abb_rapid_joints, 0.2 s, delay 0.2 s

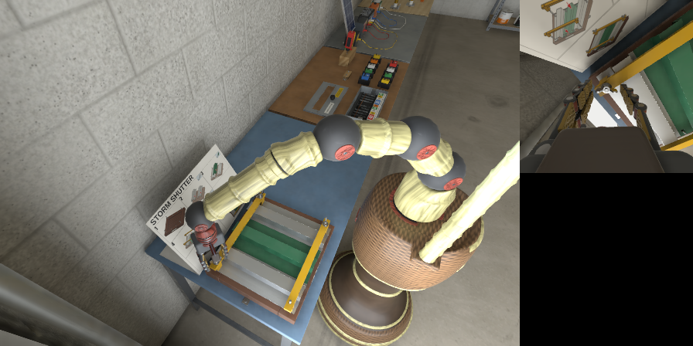R joints -41 44 23 59 0 54 74, 589 491 908, 0 0 -100, -54 -84 0, 58. Torso joints 259. Base. Camera 226 769 1834, 34 -57 -75, -87 -49 -3
MoveAbsJ [-41.3,44.1,22.8,59.1,0.0,53.7,73.7], vmax, fine, tool0;
g_MoveTo 57.8;
Set_torso [259.1];
Set_base [0.0,0.0,0.0];

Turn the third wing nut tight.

MoveAbsJ [-41.3,44.3,22.7,58.9,-0.1,53.8,22.4], vmax, fine, tool0;
Set_base [0.0,0.2,0.0];
